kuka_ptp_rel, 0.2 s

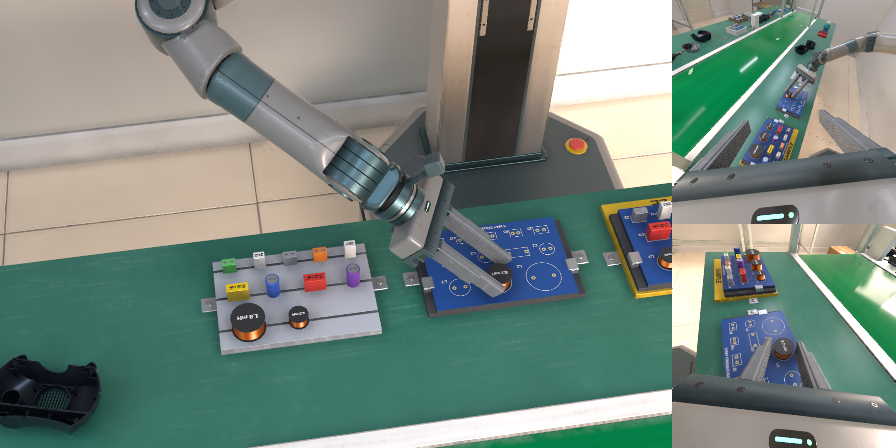R joints 54 60 -78 105 -80 30 -41, 603 -194 39, 32 72 -61, 91 -41 0, 44. L joints 43 46 -14 119 -80 85 -1, 547 190 312, 19 -79 -58, -86 -42 29, 128. Torso joints 666. Base. Camera 1511 -536 1306, -63 8 -77, 15 99 -2

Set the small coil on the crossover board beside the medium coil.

R: PTP_REL {A1 1.75, A2 1.14, A3 0.47, A4 1.86, A5 -0.64, A6 1.31, A7 2.73}
